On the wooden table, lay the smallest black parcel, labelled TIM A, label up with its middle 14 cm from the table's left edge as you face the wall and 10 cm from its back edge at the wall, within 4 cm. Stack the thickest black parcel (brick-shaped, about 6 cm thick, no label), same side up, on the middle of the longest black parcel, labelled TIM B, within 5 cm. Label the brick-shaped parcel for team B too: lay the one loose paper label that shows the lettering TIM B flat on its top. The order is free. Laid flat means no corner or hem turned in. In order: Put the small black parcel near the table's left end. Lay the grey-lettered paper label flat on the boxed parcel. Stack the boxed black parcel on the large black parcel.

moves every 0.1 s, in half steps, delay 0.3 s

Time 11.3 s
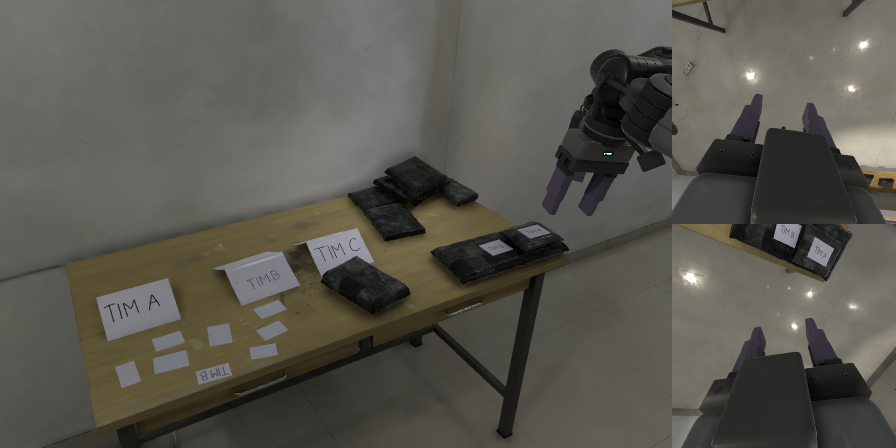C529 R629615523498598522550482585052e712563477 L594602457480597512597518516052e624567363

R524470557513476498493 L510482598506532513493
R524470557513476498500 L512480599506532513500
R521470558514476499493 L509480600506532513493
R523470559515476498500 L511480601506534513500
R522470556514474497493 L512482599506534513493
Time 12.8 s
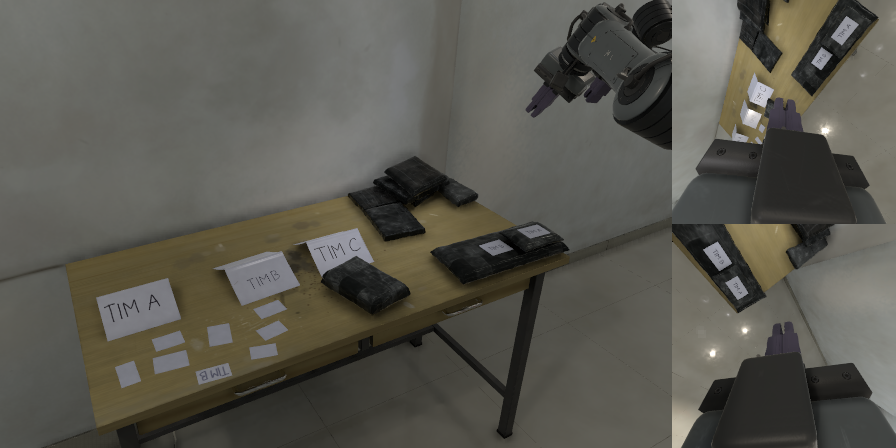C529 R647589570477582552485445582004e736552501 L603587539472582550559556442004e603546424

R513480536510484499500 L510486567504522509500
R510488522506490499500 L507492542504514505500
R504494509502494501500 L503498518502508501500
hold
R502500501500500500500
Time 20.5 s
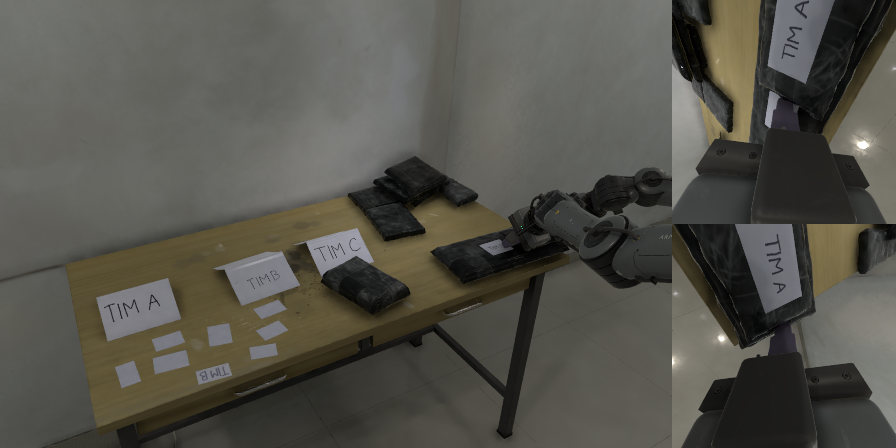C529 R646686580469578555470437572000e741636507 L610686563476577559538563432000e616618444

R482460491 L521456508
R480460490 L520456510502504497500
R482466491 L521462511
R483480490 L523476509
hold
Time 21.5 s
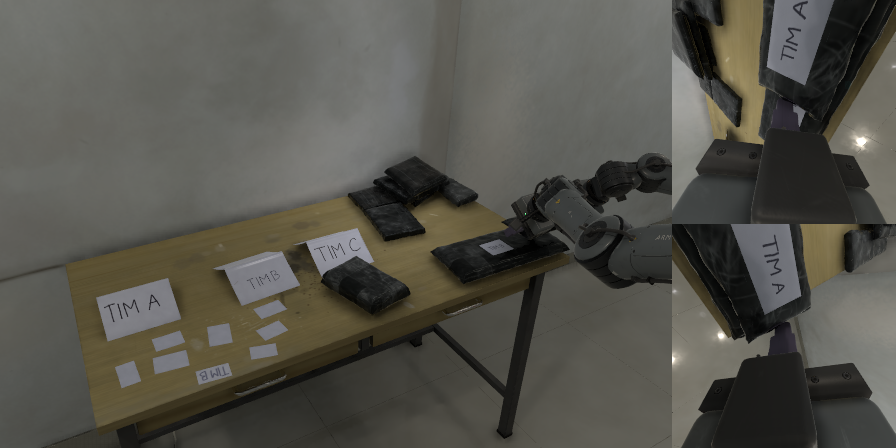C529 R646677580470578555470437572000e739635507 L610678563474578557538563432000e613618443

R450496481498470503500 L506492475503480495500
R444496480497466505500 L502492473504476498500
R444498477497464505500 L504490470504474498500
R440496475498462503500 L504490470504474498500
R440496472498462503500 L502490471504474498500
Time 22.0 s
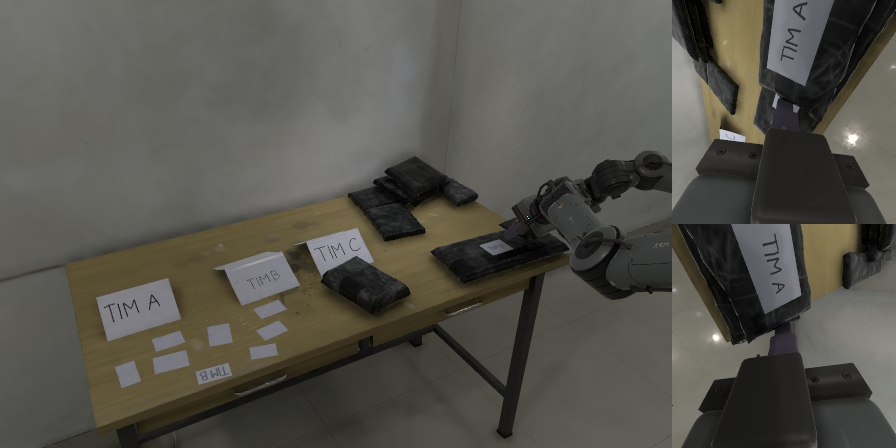C529 R641676579463578551460437567000e737634509 L608677556466578553548563439000e610623439

R439498469497462505500 L502490473505472496500
R439500469495462504500 L502490473505472496500
R440498468496462502500 L504490474504472498500
R439496465498462503500 L502490478506472499500
R440498463496462502500 L501490479506474499500
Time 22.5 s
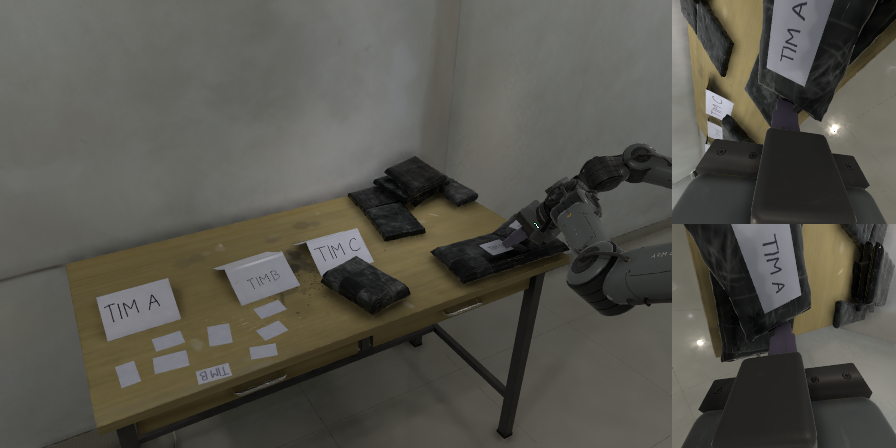C529 R629676576450578537442437552000e730630513 L604677545452578541564563456000e608627435

R440500461496462502500 L501488479504474498500
R438500459496462502500 L503488480504472498500
R438502459494460501500 L502488482506472499500
R439500458494460501500 L502490485507472500500
R443500455494462501500 L498488487506472499500
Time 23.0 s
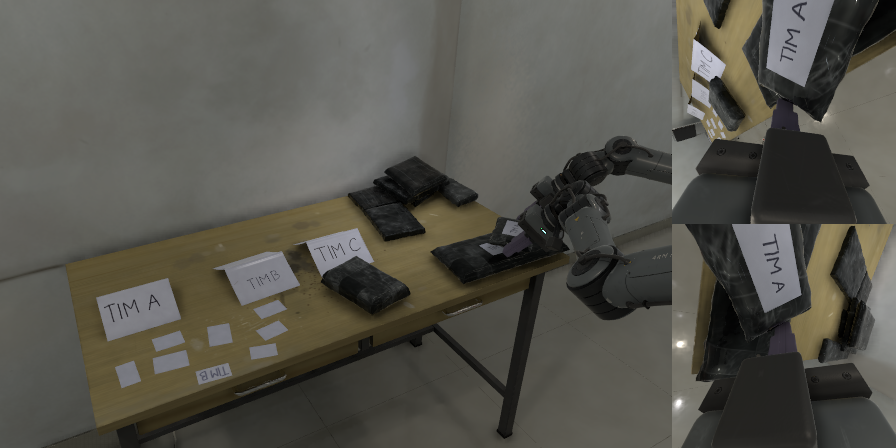C529 R616675572441578522430437533000e719625517 L601676535442578524574563475000e609627435

R447502453494464501500 L500490488506474499500
R448502454494464501500 L499490490506476499500
R458502458494470501500 L499490497507484500500
R474502463494480501500 L500490504507490500500
R487504468496486500500
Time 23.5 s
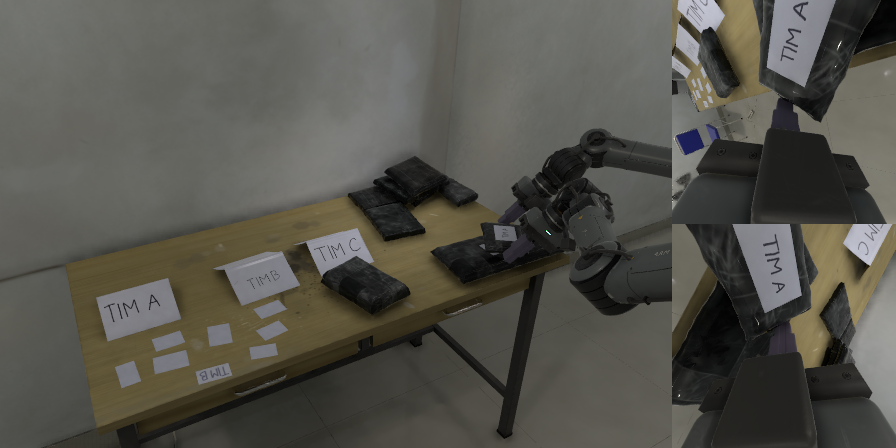C529 R603674567438578503423438512000e703615519 L599676527437577507577563498000e611626437

L505492515
hold
hold
B501501500
B504504500
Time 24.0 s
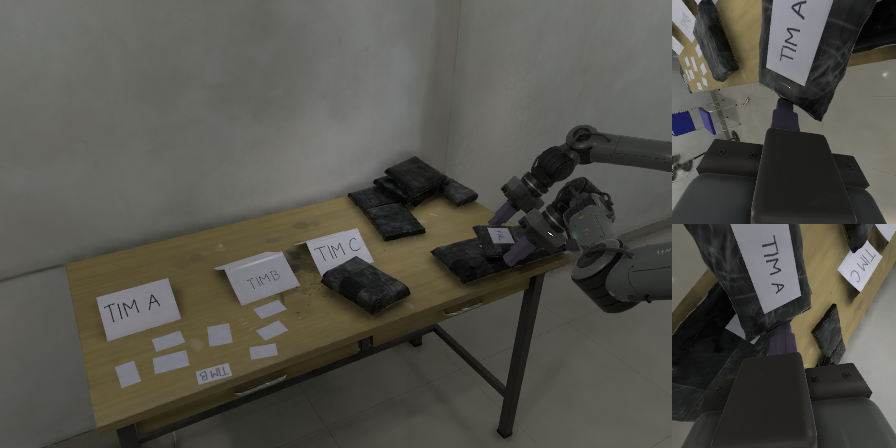C529 R599674565437578498422437505000e699611519 L599675525437577501577563504000e611626437

B507509500
B510514500
B514518500
B518522500
B521526500
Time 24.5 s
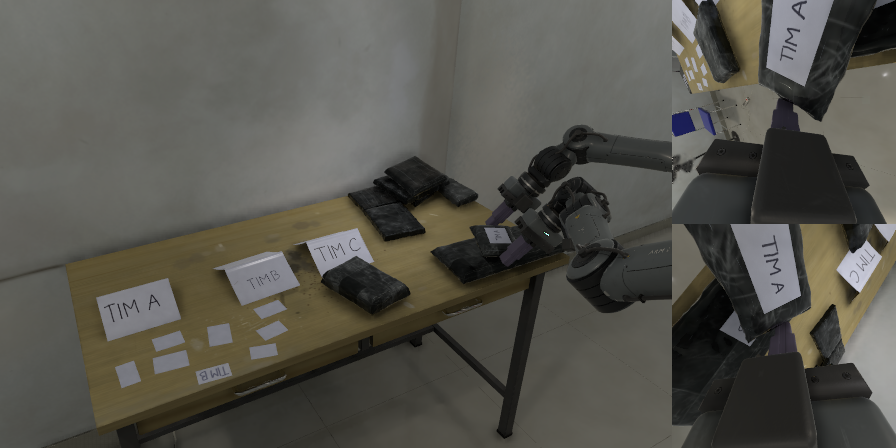C529 R595674565437578498422437505000e694611519 L594675525437577501577563504000e606626437

B523530500
B526533500
B529537500
B532541500
B535544500
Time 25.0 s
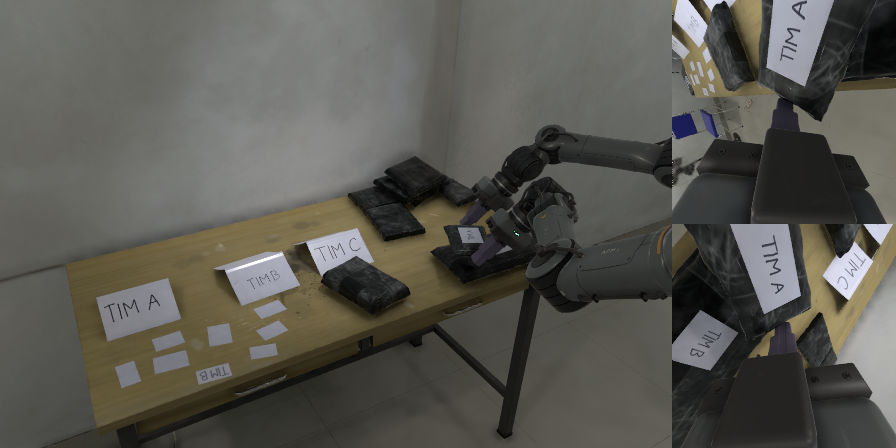C529 R576674565437578498422437505000e675611519 L575675525437577501577563504000e587626437

B537547500
B538549500
R495506474 B540551500
B542553500
B543555500
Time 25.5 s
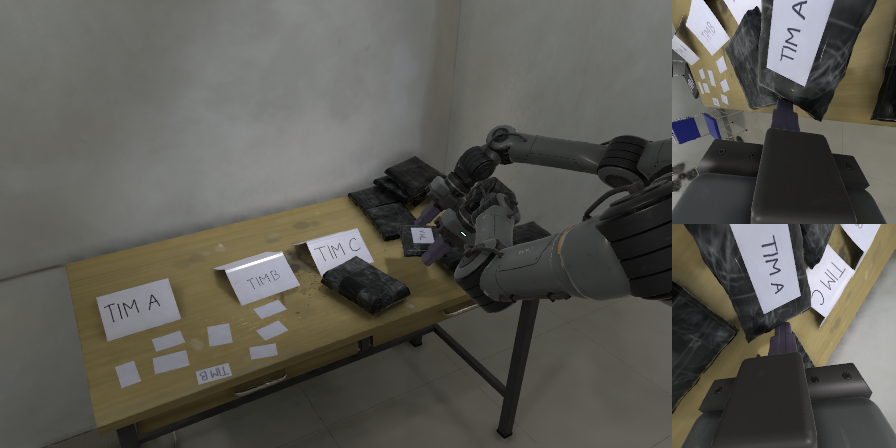C529 R544674565437578498422437505000e644611519 L544675525437577501577563504000e556626437

B544556500
B545557500
B545557500
B545557500
B545557500
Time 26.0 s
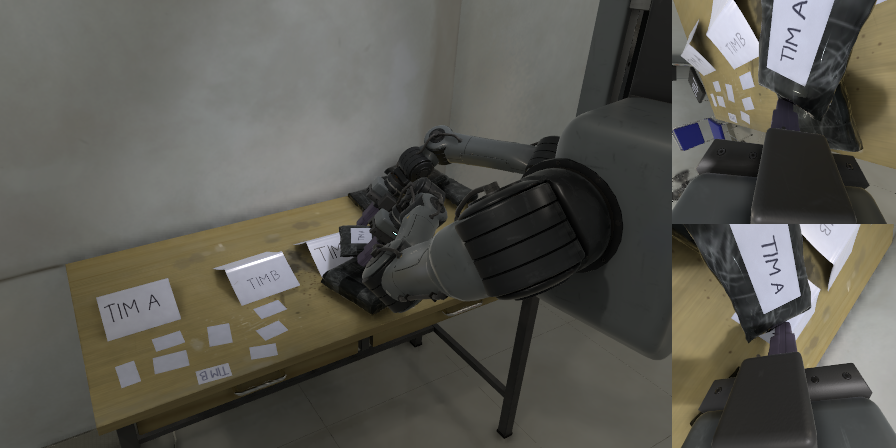C529 R505674565437578498422437505000e605612519 L505675525437577501577563504000e517626437

B545557500
B544556500
B543554501
B541553501
B539551500
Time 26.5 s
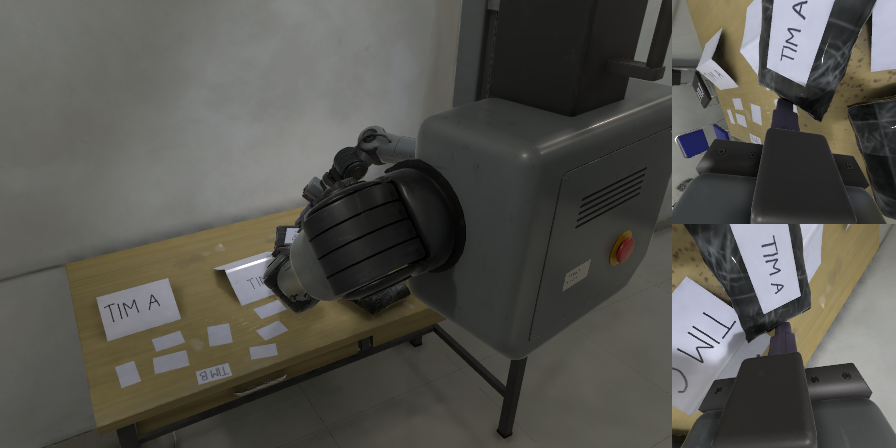C529 R465674565437578498422437505000e565612520 L465675525437577501577563504000e477626437

B538548499
B536545500
B534543500
B532540500
B529536500
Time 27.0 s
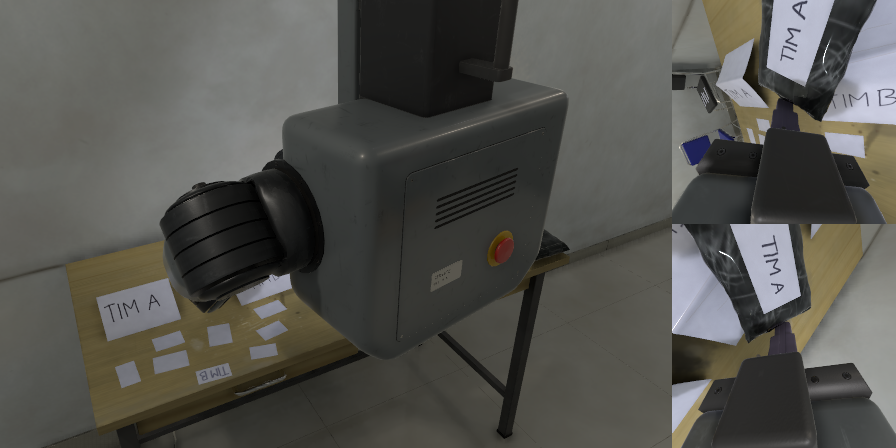C529 R430674565437578498422437505000e530612520 L430675525437577501577563505000e442626437

B525533500
B522529500
B520525500
B517521500
B509517500
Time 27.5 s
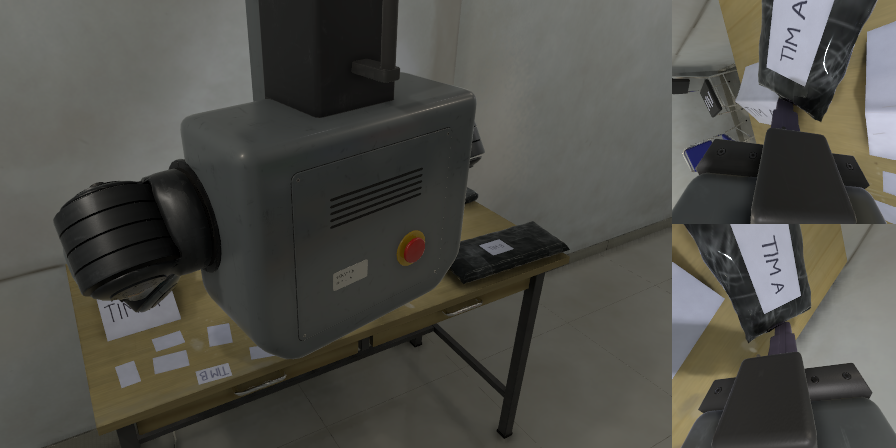C529 R405674565437578498422437505000e506612520 L405675525437577501577563505000e418626437

B503513500
B501509500
hold
hold
hold
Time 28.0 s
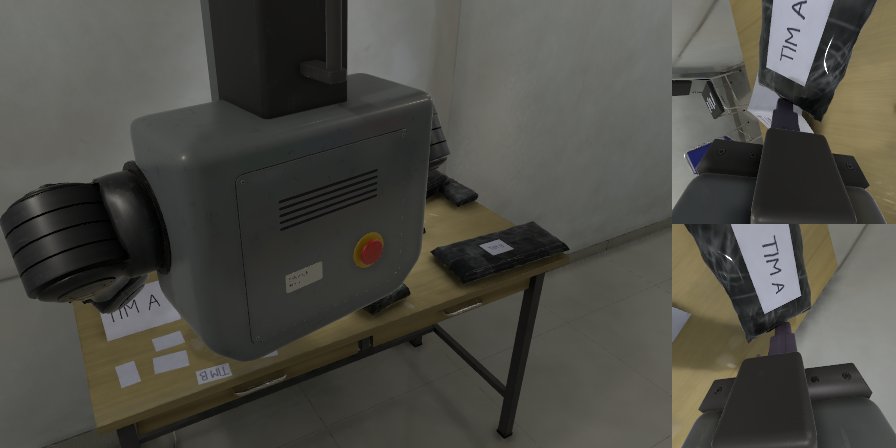C529 R396674563437578498422437505000e496612518 L395676523437577501577563504000e408626436

hold
hold
hold
hold
hold
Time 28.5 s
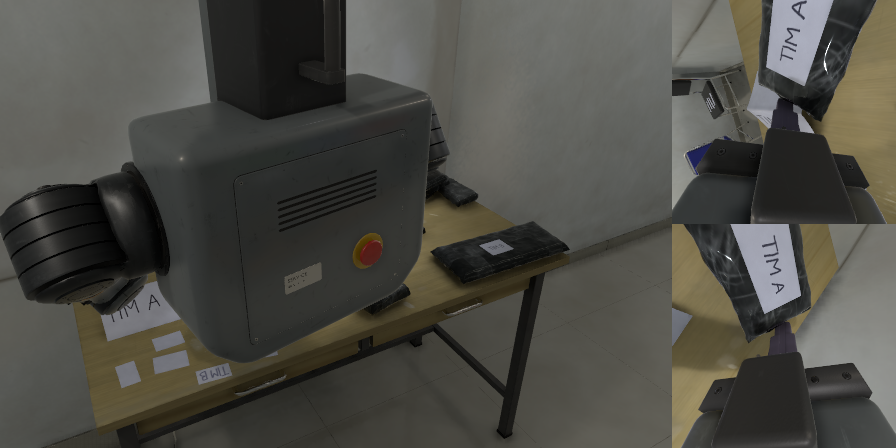C529 R396674564437578498422437505000e496612518 L395676524437577501577563504000e408626436

hold
hold
R494504475496498500500 L496492518506508501500
R490504478496504500500 L484492518507514500500
R484508476493510500500 L470492519507522500500
R479508477493516500500 L459494521507528500500
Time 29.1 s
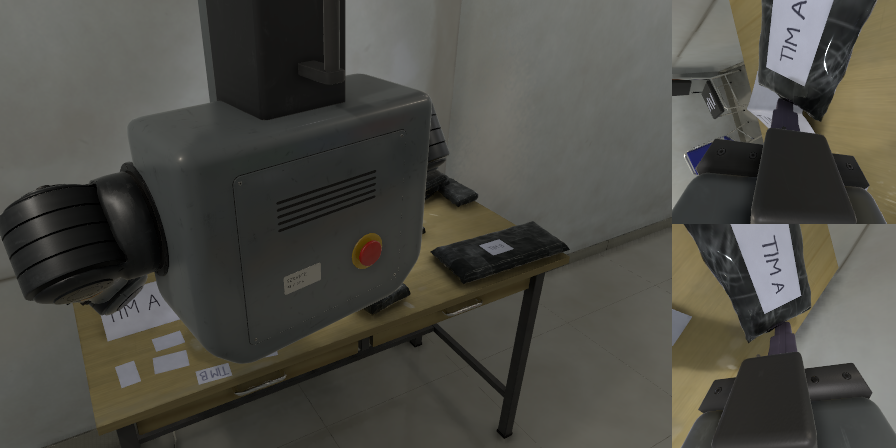C529 R396674564437578498422437505000e496612518 L395675524437577501577563504000e407626436

R477506476496522500500 L452494524506532499500
R476504478497524501500 L451492526506534499500
R474508477494524501500 L451492526507536500500
R473506476494524501500 L453494527507536500500
R470504477496524502500 L453494527507536500500
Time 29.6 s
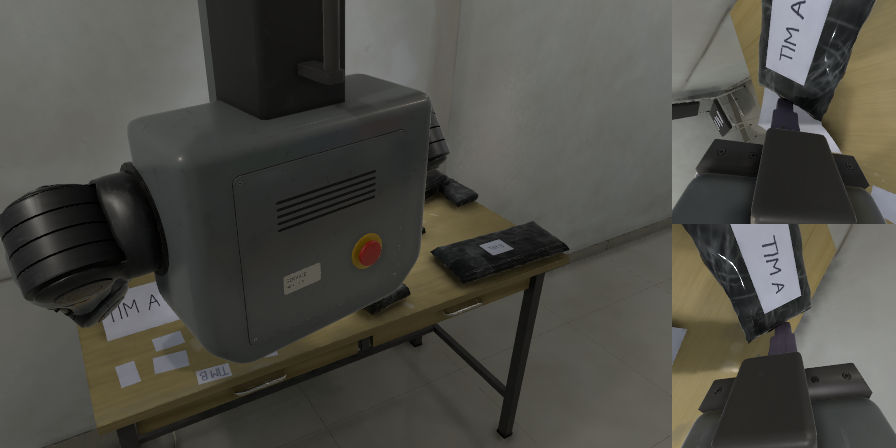C529 R393674564438578511425437521000e498618515 L384676525438578514577563489000e398629428

R470504477496524502500 L454494528507536500500
R468502476497524501500 L456492529506534499500
R466500475497526501500 L458494530506534499500
R466502475498526503500 L459494531506536499500
R466502475498524503500 L461494532506536499500
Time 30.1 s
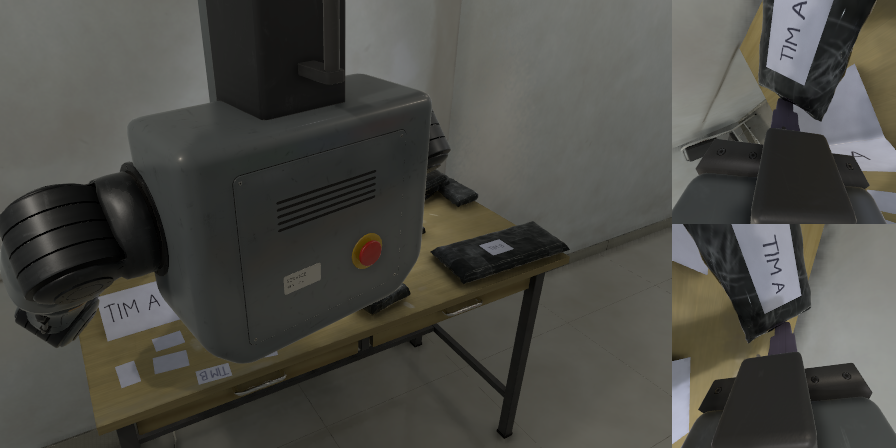C529 R388676564444578527434438541000e496623511 L369676529445577532570563468000e390631421

R464500475498524503500 L464496532507536497500
R461498476498526503500 L464496532507536497500
R461504476498524503500 L467498531504534498500
R464510475498522503500 L472506530504532498500
R470528479498516503500 L488524528504526498500
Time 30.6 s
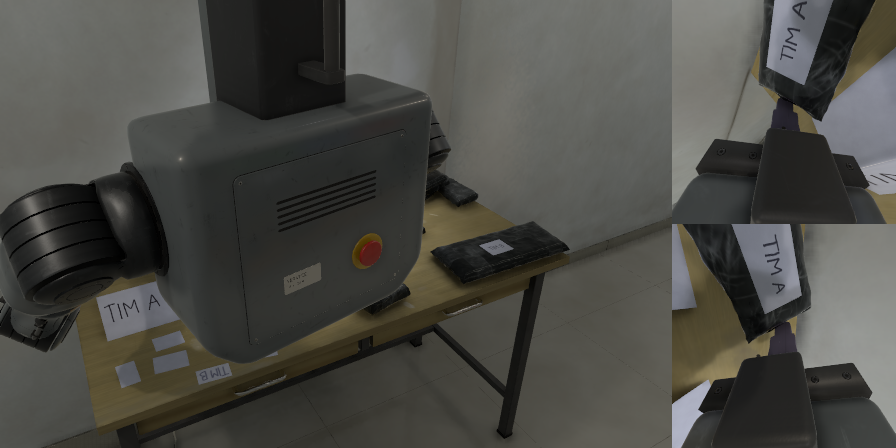C529 R383676562453578542448438558000e489624505 L355677533456577546559563449000e385629418

R476544483498508503500 L500544519504518498500
R482558484 L512558515
R484560483500498504500 L519562512
R485550486 L519552512504506498500
R483536485 L518536513
